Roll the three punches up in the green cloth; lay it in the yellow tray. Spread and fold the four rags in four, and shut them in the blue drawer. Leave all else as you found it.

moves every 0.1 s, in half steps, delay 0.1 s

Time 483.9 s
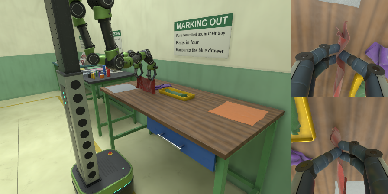C519 R514585614500600500421500438000t500495642i512506645m488507644e449534533 L483587655500600500579500561000t500507642i512493644m488493645e387534614

R463526472507500490500 L465524473507500490500
R458532466508500488500 L459528468508500488500
R455534467509500487500 L456530468509500487500
R455534467509500487500 L456532468509500487500
R455536467509500487500 L458534469509500487500
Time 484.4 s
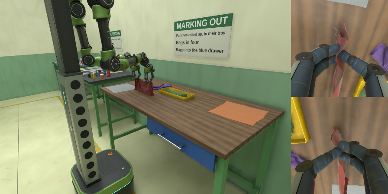C519 R507590609506600505421508439000t500495642i512506645m488507644e441535522 L476592649506600505579492561000t500507642i512493644m488493644e375535610

R456538465511500488500 L459536468509500487500
R456538468512500487500 L459536468511500485500
R456540468512500484500 L458536469512502484500
R456540468512500484500 L459536471512502484500
R458542466512500484500 L459538471512500484500
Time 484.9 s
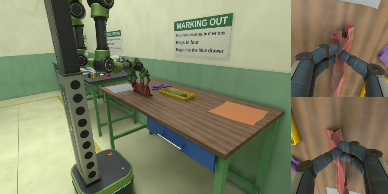C519 R499598603516598513423520440000t500495642i512506645m488507644e434534510 L468599644516598513577480560000t500507642i512493644m488493644e361534607

R458542466512500484500 L461540472512500484500
R459544468515500481500 L462540470513500482500
R459544471516498480500 L462542470515500478500
R459546471516498480500 L462542470516500477500
R459546471516498480500 L462544470516500477500
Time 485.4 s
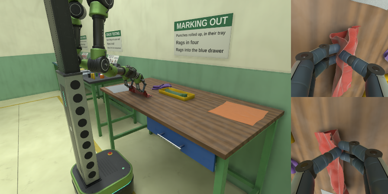C519 R491607597528594522426535443000t500495642i512506645m488507644e431532499 L461607638527594522574465558000t500507642i512493644m488493644e351532607

R459548471517500478500 L465542473516502477500
R462546473517500478500 L466542475516502477500
R468540479516500480500 L474536478513502480500
R477530484514498485500 L478530483512500484500
R485518489509498490500 L488518489507500490500
